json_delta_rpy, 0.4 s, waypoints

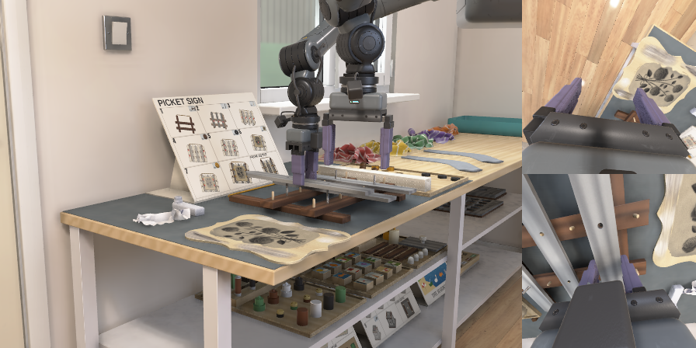R 423 5 83, 0 0 -100, 43 90 0, 42. L 278 305 182, 0 0 -100, 98 -18 0, 94. Base. Camera 195 1369 354, 24 -95 -19, -97 -24 0

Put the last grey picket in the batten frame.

{"right": {"position": {"x": 1.0, "y": 0.1, "z": -3.0}, "rotation": {"roll": 0.5, "pitch": 0.1, "yaw": -0.5}, "grip": 0.32}, "left": {"position": {"x": 0.1, "y": 0.0, "z": 0.1}}, "base": {"forward": 0.1, "left": 0.1, "turn_left": 0.0}}
